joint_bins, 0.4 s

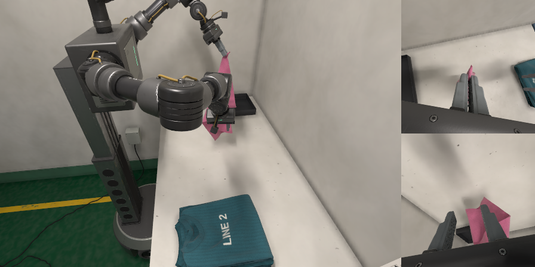R joints 99 51 -108 118 -53 0 79, 495 -228 333, 16 39 -91, -97 24 -7, 41. L joints 125 15 -97 110 -70 -1 -19, 552 34 574, 53 -23 -82, -46 -89 -5, 4. Torso joints 926. Base. Camera 331 -945 875, 8 79 -61, 99 -12 -3

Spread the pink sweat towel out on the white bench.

128 126 128 128 128 128 130 95 128 130 128 129 128 128 127 0 128 128 128 128
